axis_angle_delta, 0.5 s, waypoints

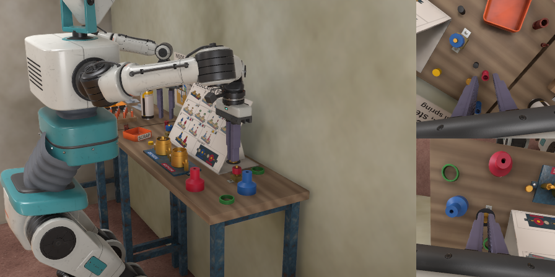R 430 -259 85, 1 -1 -100, 2 100 -1, 9. L 491 338 56, 0 0 -100, -69 72 0, 32. Base. Camera -354 -1477 629, 47 82 -32, 87 -50 0

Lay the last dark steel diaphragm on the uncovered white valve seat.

right position: -6.5 13.3 1.9; rotation: 0.63 0.77 0.08 0.5; gripper: 0.7
left position: 0.0 0.0 0.0
base: 0.0 0.0 0.0
